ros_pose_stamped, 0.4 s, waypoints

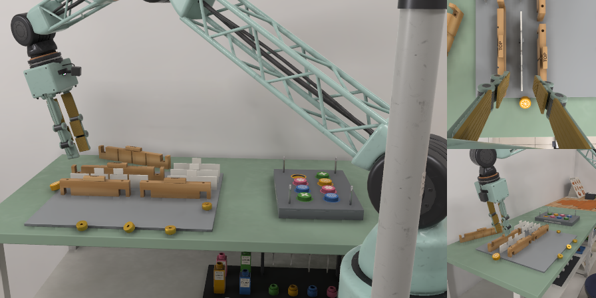R 951 84 130, -21 -16 -96, -48 88 -4, 54. Base. Camera -242 838 530, 62 -73 -29, -76 -65 0
pose: {position: {x: 0.9510, y: 0.0841, z: 0.1296}, orientation: {x: 0.242, y: -0.961, z: 0.050, w: 0.124}}
gripper: {position: 0.0535}
base: {forward: 0.0000, left: 0.0000, turn_left: 0.000}

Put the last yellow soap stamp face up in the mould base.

pose: {position: {x: 1.0063, y: 0.1376, z: 0.1012}, orientation: {x: 0.314, y: -0.939, z: 0.046, w: 0.135}}
base: {forward: -0.0002, left: -0.0001, turn_left: 0.000}
